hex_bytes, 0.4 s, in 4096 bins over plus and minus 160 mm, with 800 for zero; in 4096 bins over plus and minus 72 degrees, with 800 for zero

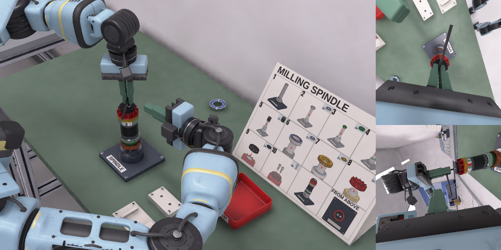R -87 740 951, -76 0 65, 1 100 0, 0. L -151 779 1042, 2 100 0, -100 2 5, 4. Base. Camera 1006, 0 64 77, 100 -1 0

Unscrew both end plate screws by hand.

8008008007FE8033B3AC37FE7ED7E57F67FC3B9FFF800800800
